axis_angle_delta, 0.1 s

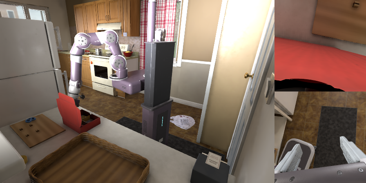R 263 -314 128, 46 26 -85, 50 -87 0, 94. L 159 527 70, -8 36 -93, 98 22 0, 54. Base. Camera -769 758 566, 69 -63 -36, -67 -74 1

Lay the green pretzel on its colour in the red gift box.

right position: 0.0 0.0 0.0
left position: -0.1 0.0 -3.0; rotation: -0.02 0.86 0.50 0.6; gripper: 5.2
base: 0.0 0.0 0.0
